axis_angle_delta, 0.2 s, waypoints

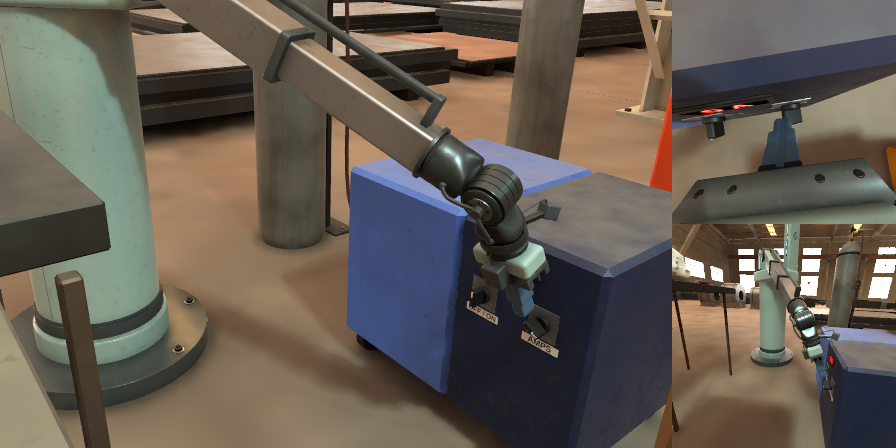R 306 888 372, -23 35 -91, 70 70 9, 0. Camera 1178 704 864, -91 -12 -39, -13 99 2

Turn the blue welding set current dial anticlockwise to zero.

position: -0.5 0.4 -1.4; rotation: 0.93 0.34 -0.13 0.1; gripper: 0.0
